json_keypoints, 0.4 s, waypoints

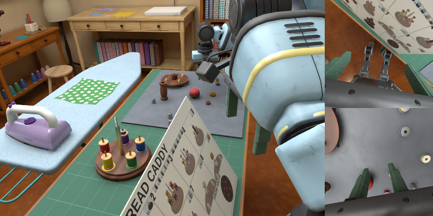R 218 -638 85, 0 0 -100, -99 15 0, 38. L 362 53 299, 0 0 -100, 0 -100 0, 110. Base. Camera 560 423 592, -11 -85 -52, -98 17 -7
{"right": {"points": [218.0, -637.9, 204.7, 246.9, -642.8, 84.8, 189.6, -633.8, 84.6]}, "left": {"points": [361.8, 53.5, 419.3, 361.9, -11.6, 299.4, 361.8, 118.4, 299.2]}, "base": [0.0, 0.0, 0.000]}

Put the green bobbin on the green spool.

{"right": {"points": [101.0, -728.2, 183.5, 129.7, -733.6, 63.6, 72.5, -724.6, 63.5]}, "left": {"points": [361.9, 53.5, 419.0, 362.0, -11.6, 299.1, 361.8, 118.4, 299.0]}, "base": [0.1, 0.1, 0.000]}
